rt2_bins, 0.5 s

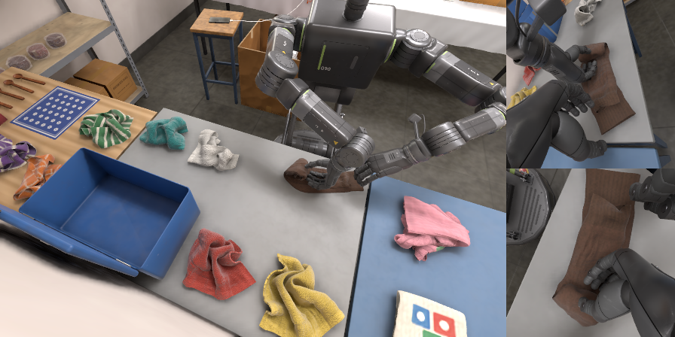R 486 -25 820, -25 -77 -59, 18 56 -81, 21, tips 15 29 124, 21 65 125, 4 65 125, -13 64 122, -27 67 110. L 478 161 851, 0 0 -100, -26 97 0, 55, tips 14 -12 125, 21 -82 125, 4 -82 126, -13 -82 122, -28 -85 109. Base. Camera 964 -108 1514, -53 -14 -84, -25 97 0

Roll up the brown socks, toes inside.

0 131 136 144 165 116 127 98 128 113 128 128 144 128 128 144 128 128 144 128 128 143 128 128 128 128 128 128 128 108 128 128 128 128 128 128 128 128 128 128 128 128 128 128 128 128 128 128
